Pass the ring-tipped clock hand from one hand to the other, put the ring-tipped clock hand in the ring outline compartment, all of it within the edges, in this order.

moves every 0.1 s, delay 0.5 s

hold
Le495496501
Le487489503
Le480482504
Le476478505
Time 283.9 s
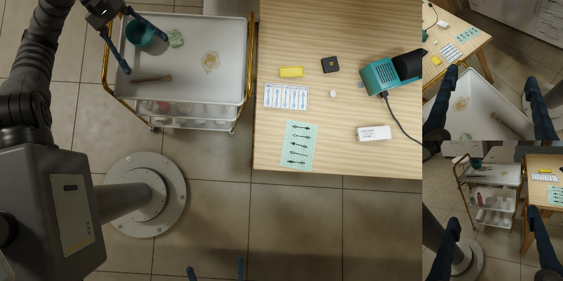C583 R499701188484542589597488523124e445704087 L452686328561557445423528443124e359712351

Le475476504
Le477476504
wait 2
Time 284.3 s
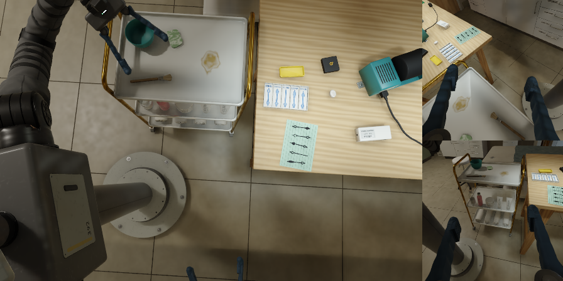C583 R499701188484542589597488523124e445704087 L452686328561557445423528443124e356709351

hold
hold
hold
R511502512499501500500 L515505495499499501500
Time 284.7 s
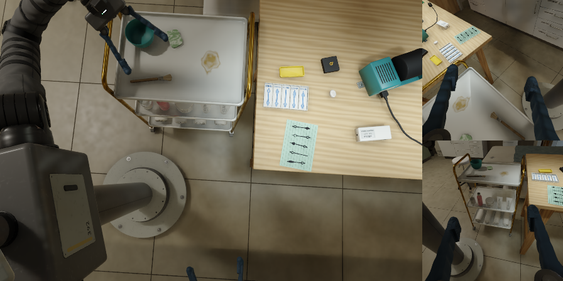C583 R499701188484542590597488523124e445704087 L452686328561557445423528443124e349702353

R523505524499503500487 L531510490499499501489
R537508538499505500500 L548515484498498502500
R544509545498507500470e544516533 L558518481497497502475
R549510550498508500500 L563519478497496502500e533469525
R549510551498508499460 L564520478497496502461
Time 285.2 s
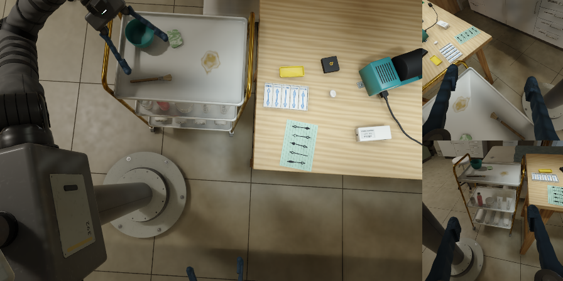C583 R499701188484542590597488523124e445704087 L452686328561557445423528443124e348701353

R541509543498507499460 L554517482
R531507533498505499460 L541513486498497501500
R524505525499505499460 L531510489498497500500e517464513
R521505522499504499468 L527509491498497500500e515464511
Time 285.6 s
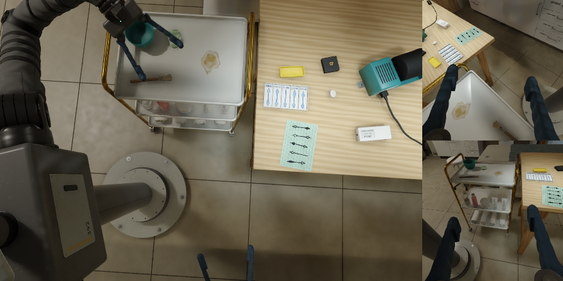C583 R510703199488543589598489518124e459708096 L467690323560557445423524441108e357695360

R520505520499504500462 L525509493498497500479e517473508
R521505522499504500500 L527509493e524498504
R524506525499505500500 L531510492498497501500e534526499
R527507527499505500500 L536512489e543541495
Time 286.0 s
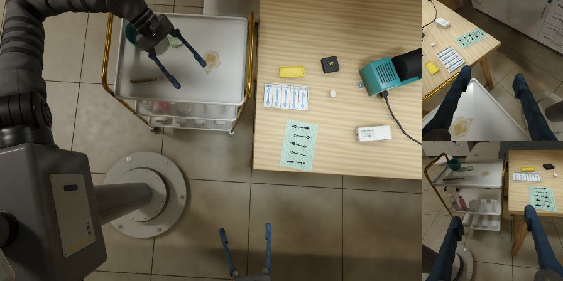C583 R522706212493545589599489513103e467710105 L483695318560558445424521439080e365684365

R529508530499505500476 L541514486498497502480
R536510537498507500500 L548517482498497502500
R542512544497508499478 L557519479497496503481
R547514549497510499500 L563522477497496503500
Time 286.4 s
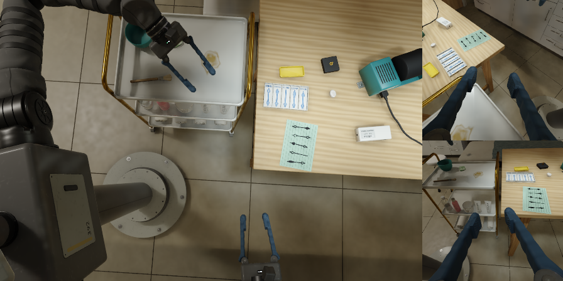C583 R529707220497546589599490509045e474712113 L492699315561557445426519436059e373678368

R549515551497510499495e525500553 L565524476496495503500
R549516551497511499500 L565526476496495504500
R549518552496512499500 L565527476496494504500
R549520551496513500500 L564528476496494504500
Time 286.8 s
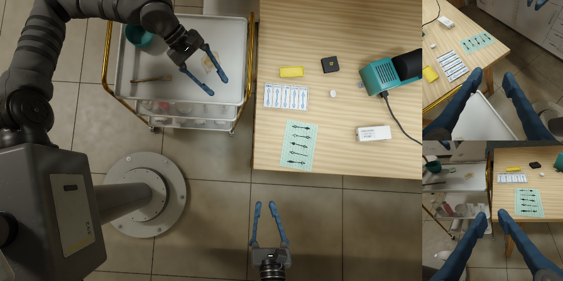C583 R539710230502547588599490503016e481712124 L505703311562557446427516434034e390692365

R548521551496514500500 L563529476496494504497
R547523550496514499500 L563531477495493505500
R546525549495515499500 L561533477495492505500
R544527546495517499500e506490562 L558535477494492505500
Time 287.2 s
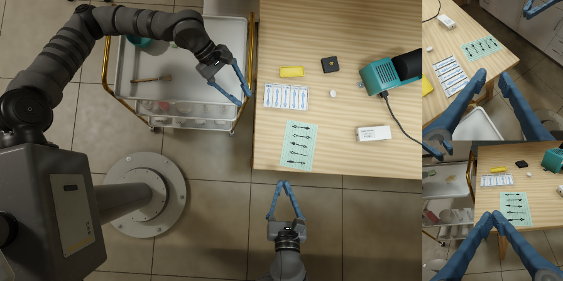C583 R555715246511550586599490493000e489711141 L526711303561557445429509430024e412701357

R541528543495517499500 L553535479494491505500
R534528536495517499500 L544534482494491506500
R527527529495515499500 L535532485494492505500
R519524521496511499500 L525528489
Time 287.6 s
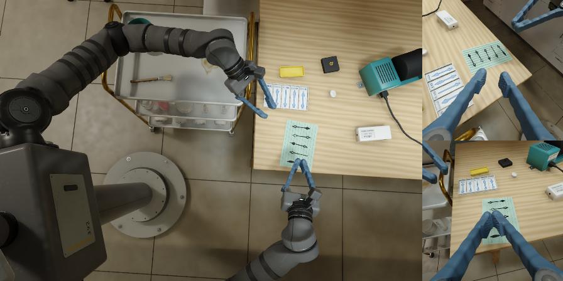C583 R570722263522554581597489480000e494708160 L547720296561557446433501426022e430705345

R512521515498507499500 L517523492498496502500
R507514508 L509515496
L504508498
hold
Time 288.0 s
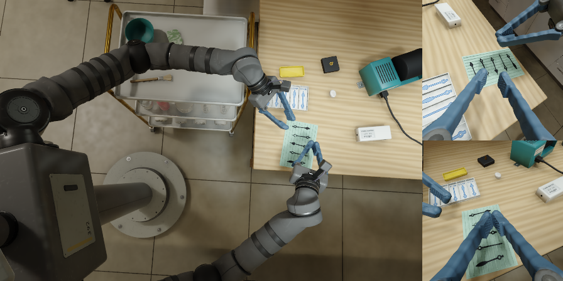C583 R582731276535558573593488465000e495704178 L563731289562558447440492421021e442708333

hold
R500501500
hold
R501502501
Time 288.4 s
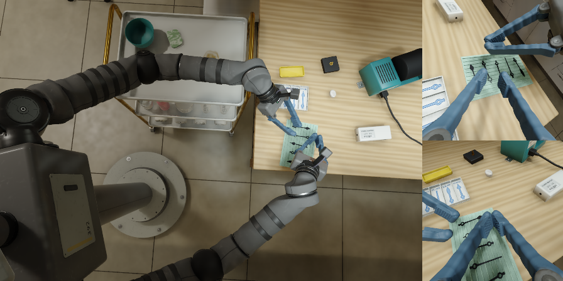C583 R586737281541559569590486458000e494703184 L569738286563558448443488419021e445709329

R503509503
R504516506
R504520506499500500500
R503519505
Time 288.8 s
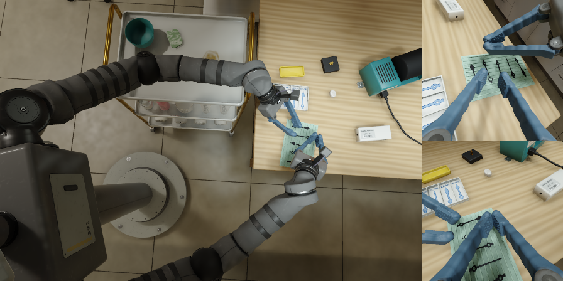C583 R586737281542559569590486458000e494703184 L569738286563558448443488418021e445709329

R503514502
R501510502
R501506501
R500505500
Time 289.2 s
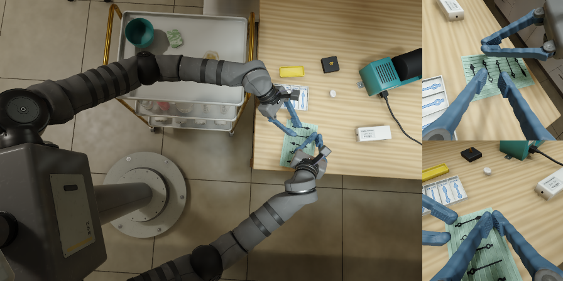C583 R587740282541559569590486458000e494703186 L569738286563558448444488418021e445709329

R500504500
R500503500
hold
hold
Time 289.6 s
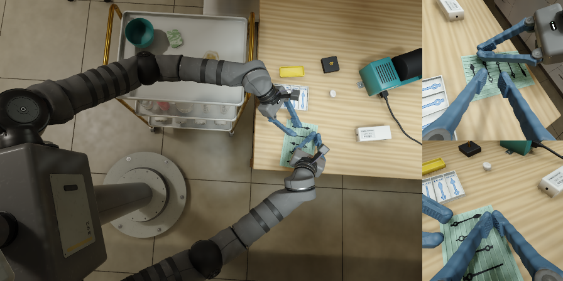C583 R588745283542560568590486458000e493702190 L569738286563558448444488418021e445709329

hold
R500502500
hold
L502502499499502500500
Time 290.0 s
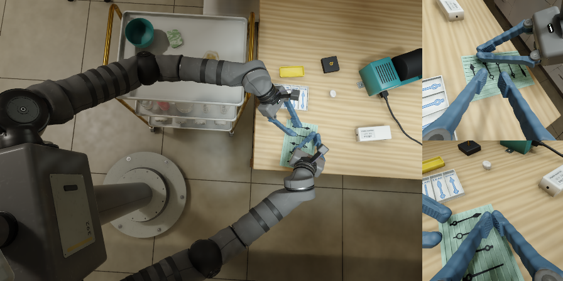C583 R588745283542560568590486458000e493702190 L569738286563558448444488418021e445709329

L504504497497504499500
L507506495496506499500
L507507494495507499500
L507507494495507499500
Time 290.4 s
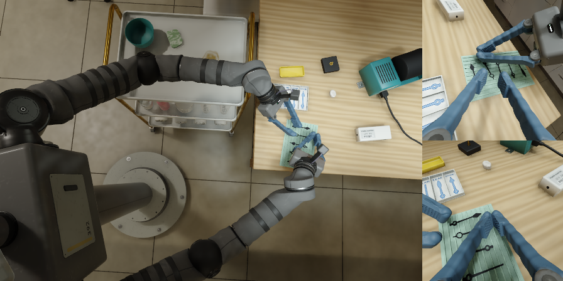C583 R588745283542560568590486458000e493702190 L569738286563558448444488418021e445709329

L506506495496507499500
L505505495496506498500
L504503496497505498500
L504505495497504499500
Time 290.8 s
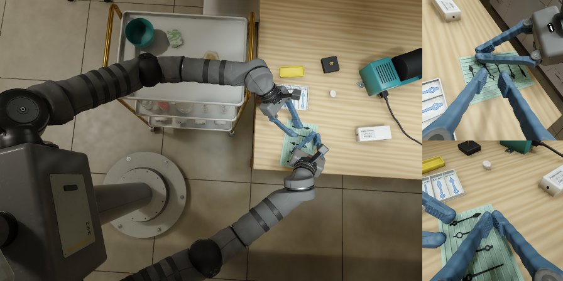C583 R588745283542560568590486458000e493702190 L570739285561556444440486421021e447709327

L504505496
L504506495
L504505496
hold
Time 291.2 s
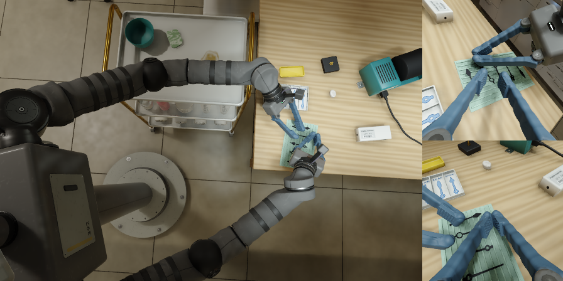C583 R588745283542560568590486458000e493702190 L572741283557552436433484427021e451707322

L502502499
hold
L500501499501500500488
hold
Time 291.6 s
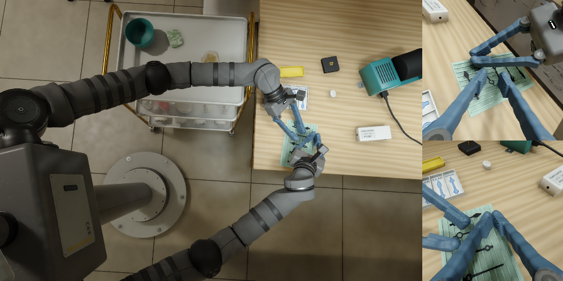C583 R588745283542560568590486458000e493702190 L573743282556550434432482429021e454706320

L500500500
hold
hold
hold
R500498500
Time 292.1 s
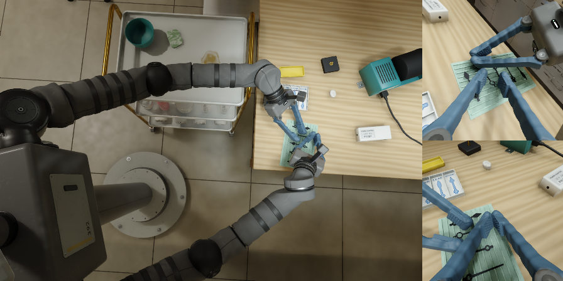C583 R588745283542560568590486458000e493702190 L574743282556550434432483429021e454706319

R500494499 L500499500
R500483498 L499490499
R500473497501499501522 L496480499499501500500
R495465492503494502500 L490471498498506498500
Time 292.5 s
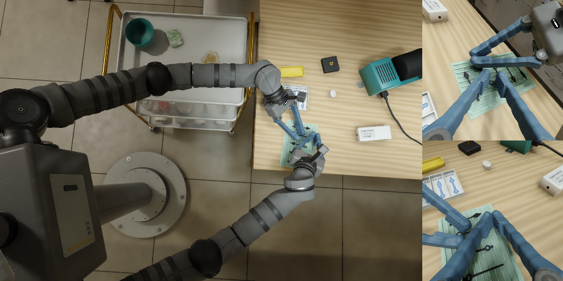C583 R588745283542560568590486458000e493702190 L574743282556551434432483429010e454706319

R489462488506488503500 L484467497498511496500
R481465483509484504500 L480469496497516494500
R475470482511481505500e505503473 L477473495497519493500
R470475480511479505500e502505474 L475478495496521493500
R467478480511478505500 L473481494496522493500
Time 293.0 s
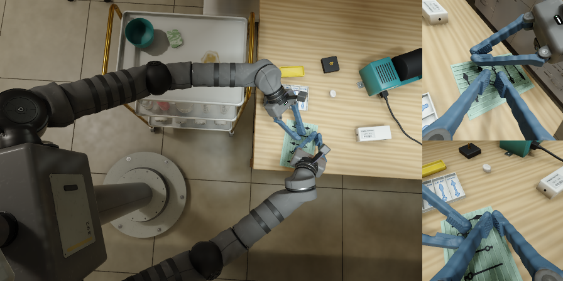C583 R588740283541560569590486458000e494701187 L573740281555551434431483429010e453705321

R464482479511477504500 L472485493496522493500
R462485480511477504500 L472487493496521493500
R462488482511478504500 L473490494496520494500
R464490484510480503500 L476492494496519494500
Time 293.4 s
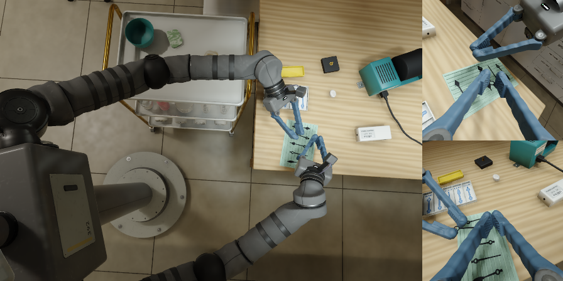C583 R582730277527555579596493472015e496701178 L567730280547546424420486442010e453702325

R468492487509482503500 L479494495497517495500
R473494489507484502500 L483497496497515495500
R479496492506487502500 L487498498498512496500
R485497494504490501500 L490499498498509497500
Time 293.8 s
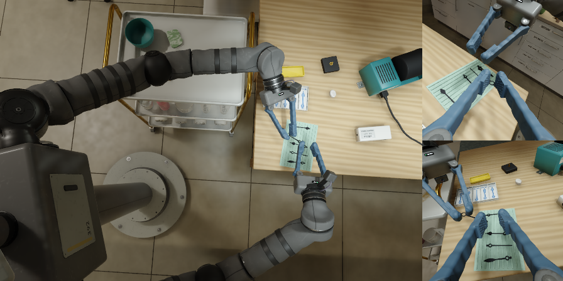C583 R571724271504546589600500496022e497703171 L558726278531539413408491463010e455698325

R491498497503494501500
R495499498
hold
hold
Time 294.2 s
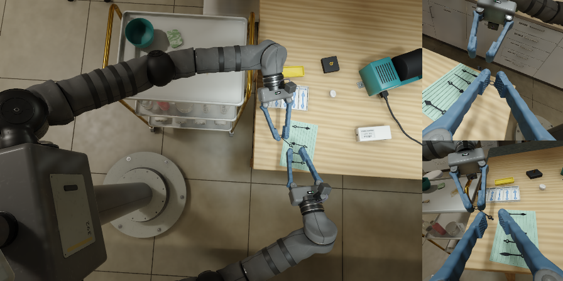C583 R561722267486538591599502515022e497703168 L552724276517535408402496481010e459693322

hold
R499502505499499501500
R499505511499499502500
R498506514499499503500
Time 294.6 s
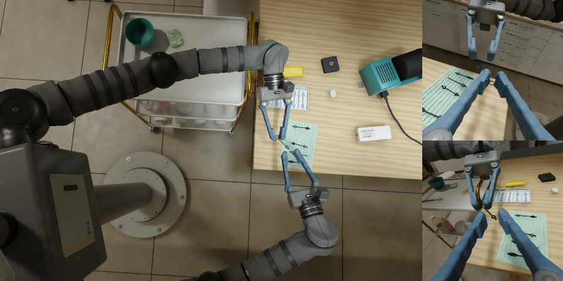C583 R558721266479535591598502521022e497702168 L550724276512533406401498486010e461692321

R498506514
R498505512
R498504510
R499504508
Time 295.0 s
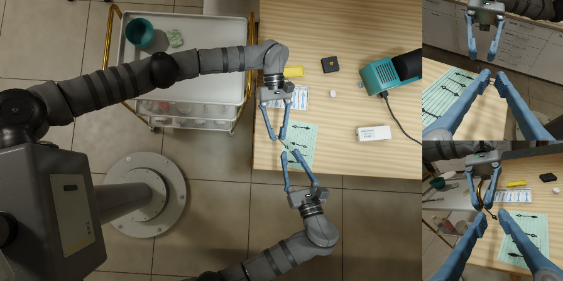C583 R558722267478535591597503522022e498701169 L550724276512533406401498487010e461692320

R499503506
hold
hold
hold
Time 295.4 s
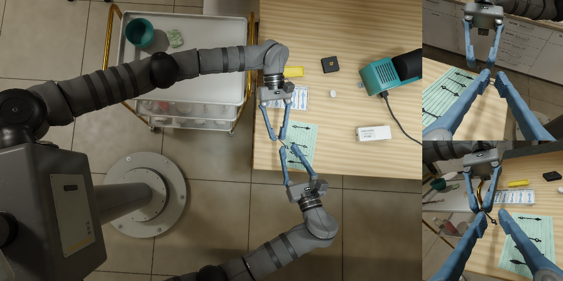C583 R557723271477535591597505522022e498700173 L550724276512533406401498487010e461692320

R500500500500500500486
hold
hold
hold
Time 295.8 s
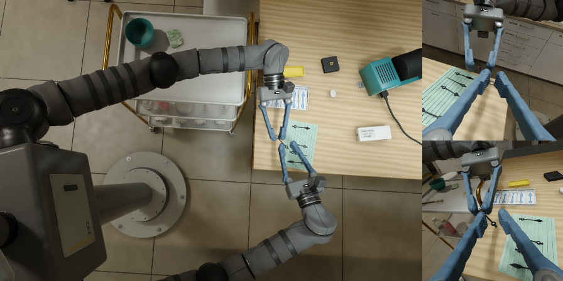C583 R557724272477535591597505522022e498700175 L550724276512533406401498487010e461692320

hold
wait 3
L500500500500500500519
hold
hold
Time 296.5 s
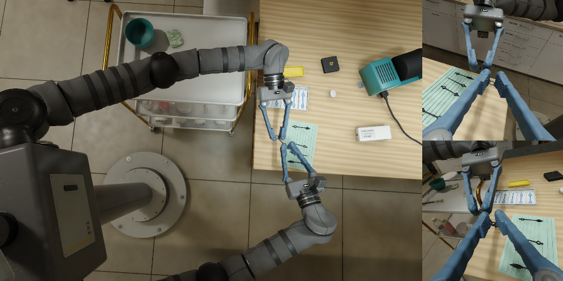C583 R557724272477535591597505522009e498700175 L550724276512533406401498487010e461692320

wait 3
L498498507
R500500501 L495494519501498501500
R499501505499501500500 L491491530502493501500
R498502513497504499500 L488489536503487503500e457527544
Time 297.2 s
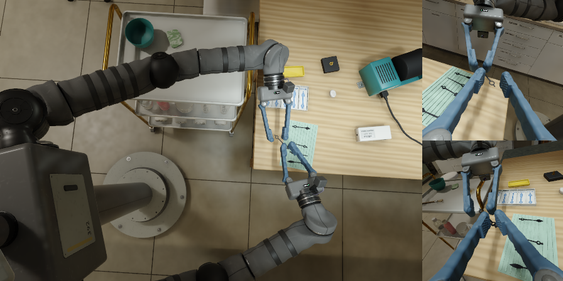C583 R557724272477535591597505522009e498700175 L550724276512533406401498487029e461692320

R495504524495508499500 L483489538503481503505e444534549
R493505535494513498500e486525505 L479487540503478504500e436533548
R492507543492517497500 L474487543504476504518e432528547
R492507548491519496500 L469485545504476504500
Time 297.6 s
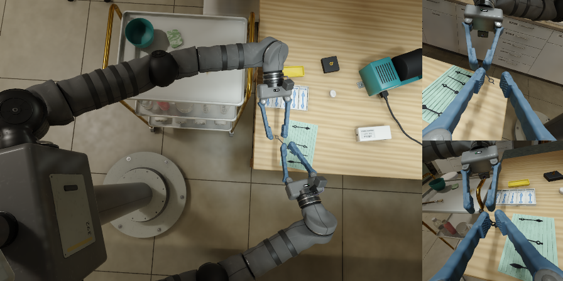C583 R557724273477535591597505522009e498700175 L549722280514534407401497484029e458692325

R492507548491520495500 L464485547503476504504
R493508546491521495500 L459485549503476504500
R493508542491521495500 L456486550503477504500
R494508538492520495500 L453486550503478504500
